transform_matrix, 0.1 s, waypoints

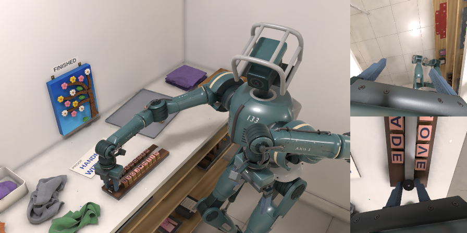R 632 -178 842, 0 0 -100, -64 77 0, 33. L 369 348 1164, 0 0 -100, 0 -100 0, 110. Base. Camera 866 832 1927, -38 -71 -59, -88 48 -1
right matrix: -0.772 -0.635 0.001 0.632 -0.635 0.772 -0.002 -0.178 0.001 -0.002 -1.000 0.842; gripper: 0.033
left matrix: 1.000 0.001 0.001 0.369 0.001 -1.000 -0.001 0.348 0.001 0.001 -1.000 1.164; gripper: 0.110
base: 0.000 0.000 0.000

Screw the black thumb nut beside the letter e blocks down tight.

right matrix: -0.756 -0.655 0.001 0.632 -0.655 0.756 -0.002 -0.178 0.001 -0.002 -1.000 0.842
left matrix: 1.000 0.001 0.001 0.369 0.001 -1.000 -0.001 0.348 0.001 0.001 -1.000 1.165
